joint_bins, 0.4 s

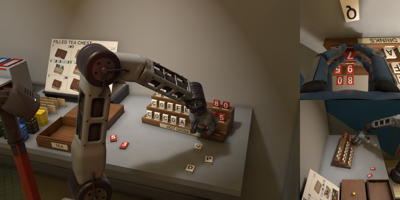R joints 43 6 119 36 31 -151, 752 -309 836, 54 -9 -84, 17 99 0, 14, tips 18 -15 146, 18 15 146, -18 20 147, -18 -20 147. Torso joints 135. Base. Camera -333 -499 1510, 83 34 -44, 35 -94 -6

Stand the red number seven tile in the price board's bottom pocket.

128 129 129 129 127 127 29 128 128 128 128 128 128 128 128 128 128 128 128 128 128 128 128
